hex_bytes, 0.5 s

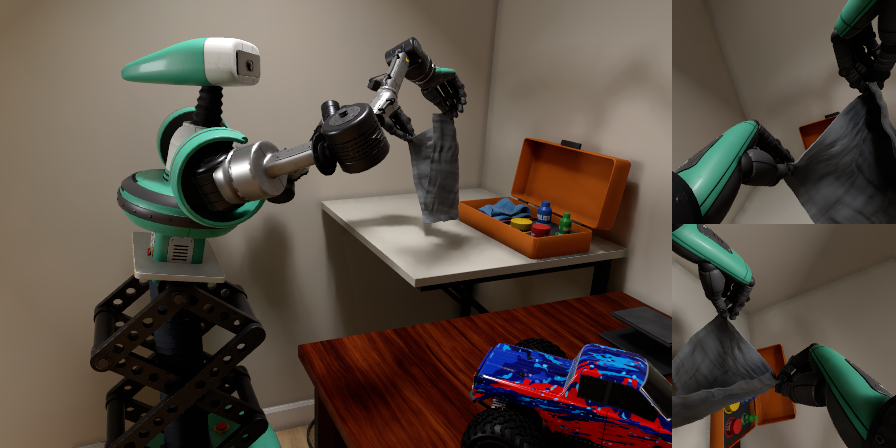R 274 159 1358, 57 82 8, 29 -29 91, 0, tips 16 47 124, 21 60 125, 4 47 126, -12 47 122, -27 49 109. L 200 235 1500, 74 67 7, -57 67 -48, 0, tips 14 -39 126, 21 -51 126, 4 -52 126, -13 -47 122, -27 -49 109. Base. Camera 498, 0 31 95, 100 -1 0

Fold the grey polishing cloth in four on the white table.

86E7188237958397A6FF280080080080080080080080080080080080080080080080C7F67567DA74EA61FFF800800800800800800800800800800800800800800800800800800
